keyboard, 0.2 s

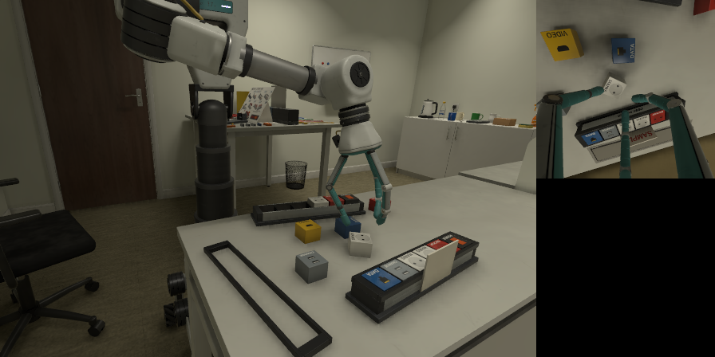R 230 250 546, 25 96 -14, 94 -28 -18, 50, tips 0 -54 199, 17 10 200, -18 9 199. Camera 337, 1 29 96, 100 -2 0

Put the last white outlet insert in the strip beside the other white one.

> a1 f15 s1 i4 j7 x1
